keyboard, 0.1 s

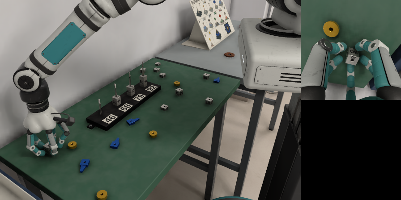R -332 578 658, 0 100 0, -94 0 -33, 41, tips 0 -28 147, 27 -8 147, 17 23 147, -17 23 147, -27 -8 147. Base. Camera 599, -1 53 85, 100 2 0

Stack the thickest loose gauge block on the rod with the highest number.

> f1
